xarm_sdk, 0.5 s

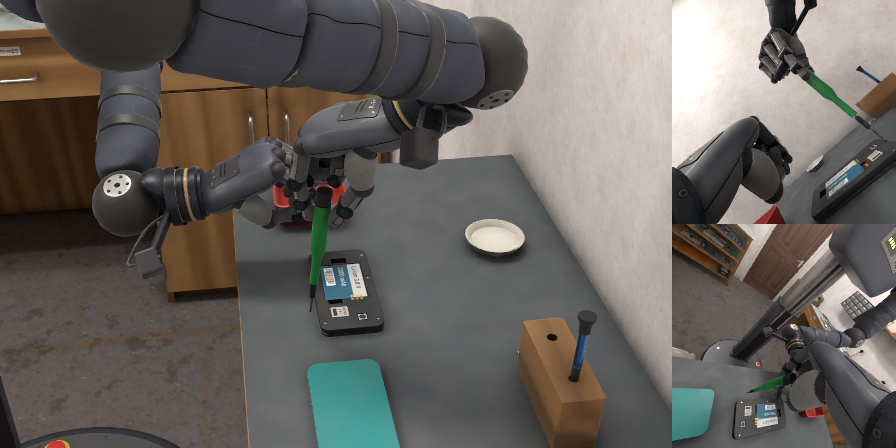R 448 -163 1030, -14 14 -98, -95 26 17, 0, tips 14 38 124, 17 62 125, 7 45 63, -10 43 56, -21 39 54. L 439 -46 961, 85 20 -49, -51 5 -86, 0, tips 21 -44 81, 17 -48 124, 6 -44 74, -10 -40 66, -23 -38 60. Base. Camera 509 -868 1489, -6 83 -56, 100 7 -1
right.set_servo_cartesian([448.2, -163.0, 1029.6, 169.9, 5.4, -106.3])
right.set_gripper_position(4)
right.move_thumb(13.7, 38.3, 123.7)
right.move_index(17.1, 62.2, 125.5)
right.move_middle(6.8, 45.2, 62.9)
right.move_ring(-9.9, 43.3, 56.2)
right.move_little(-21.0, 39.1, 53.7)
left.set_servo_cartesian([439.1, -46.3, 961.0, -120.0, 8.6, -81.3])
left.set_gripper_position(0)
left.move_thumb(21.1, -44.0, 80.6)
left.move_index(17.2, -47.9, 124.4)
left.move_middle(6.1, -43.7, 74.1)
left.move_ring(-10.2, -40.4, 66.4)
left.move_little(-22.6, -38.3, 60.1)
base.move(0.0, 0.0, 0.0)

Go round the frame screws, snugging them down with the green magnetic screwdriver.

right.set_servo_cartesian([450.7, -160.4, 1024.1, 174.9, 7.8, -78.2])
right.set_gripper_position(0)
right.move_thumb(17.8, 60.1, 114.7)
right.move_index(19.1, 40.4, 116.7)
right.move_middle(6.8, 45.2, 62.8)
right.move_ring(-10.0, 43.5, 55.8)
right.move_little(-20.5, 39.1, 54.0)
left.set_servo_cartesian([440.2, -46.9, 960.8, -120.0, 8.6, -79.3])
left.move_thumb(21.1, -43.9, 80.6)
left.move_index(16.8, -47.8, 125.0)
left.move_middle(5.9, -43.9, 74.8)
left.move_ring(-9.9, -40.3, 66.1)
left.move_little(-22.6, -38.4, 60.0)
base.move(0.2, -0.1, 0.0)
